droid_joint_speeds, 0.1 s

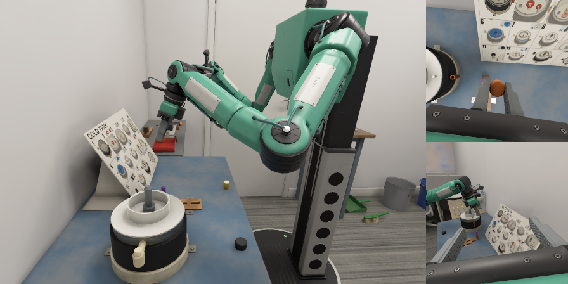R joints 8 27 12 124 -84 69 -52, 515 -223 432, 44 89 -8, 88 -42 21, 110. L joints 39 38 -41 111 -138 97 42, 601 231 245, 35 -2 -94, -6 -100 -1, 23. Torso joints 815. Base. Camera 466 941 471, -5 -95 -32, -100 4 4

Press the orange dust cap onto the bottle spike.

[0.00, 0.00, 0.00, 0.00, 0.00, 0.00, 0.00, 0.00, -0.14, 0.45, 0.35, 0.05, 0.20, -0.01, 0.18, 1.00, 0.000, 0.000, 0.000, 0.00]
